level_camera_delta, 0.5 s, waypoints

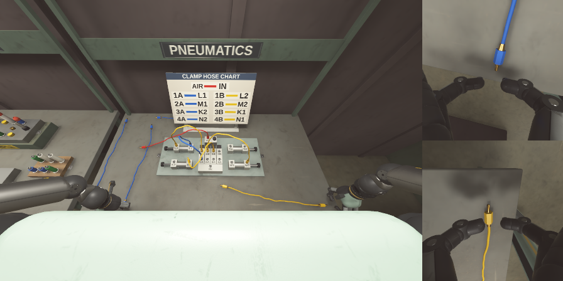R 609 764 113, 1 99 -15, 8 -15 -99, 20, tips 0 -20 129, 23 102 129, 0 18 131, -23 103 129. L -464 770 99, -16 99 -2, 98 16 7, 21, tips 0 20 129, 23 -101 131, 0 -19 130, -23 -103 129. Base. Head 0 57. Camera 818, 0 84 54, 100 0 0

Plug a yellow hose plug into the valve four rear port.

R500501501500500500500t500500500i500500500m500500500r500500500 L501500502500500500499t500500500i500498498m500500500r500501500 B500500500
